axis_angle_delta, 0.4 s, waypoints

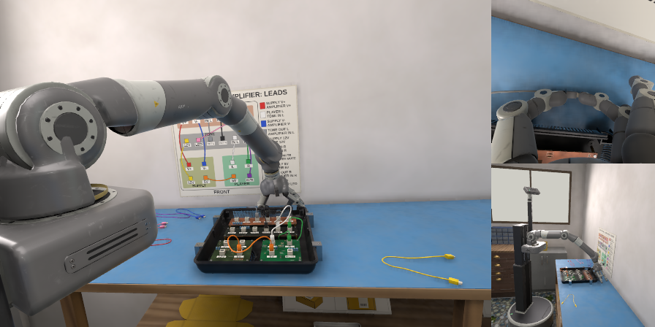R 865 18 7, 29 3 -96, 52 -84 13, 19, tips 0 -23 157, 30 105 171, 0 20 160, -30 106 170. Base. Camera -128 -424 437, 85 50 -19, 49 -87 -8

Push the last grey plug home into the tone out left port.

position: 0.0 0.0 1.6; rotation: -0.66 0.69 -0.31 0.1; gripper: 0.3; thumb: 0.0 0.4 -0.1; index: 0.0 -0.9 0.5; middle: 0.0 -1.0 -0.5; ring: 0.0 -0.8 0.5
base: 0.0 0.0 0.1
